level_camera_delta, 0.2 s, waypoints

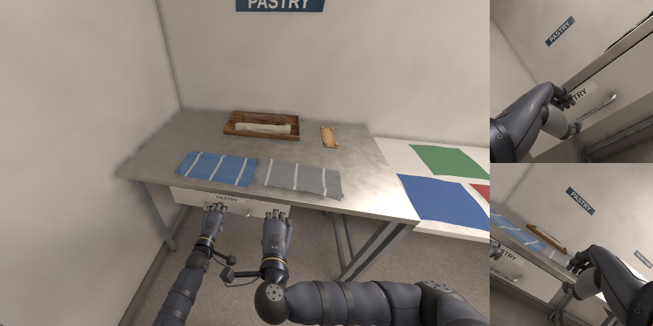R 77 520 321, 12 72 68, 12 -69 71, 24, tips 15 27 124, 21 66 125, 4 67 125, -13 67 121, -28 68 110. L -89 662 456, 16 64 75, -13 77 -63, 36, tips 15 -22 124, 21 -72 126, 4 -73 125, -12 -73 122, -28 -75 109. Base. Head 11 40. Camera 1450, 0 64 77, 100 0 0

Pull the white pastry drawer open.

R500500500500500500501t500499500i500500500m500500500r500500500l500500500 L502502501500500500501t500500500i500500501m500500500r500500500l500500500 E500500
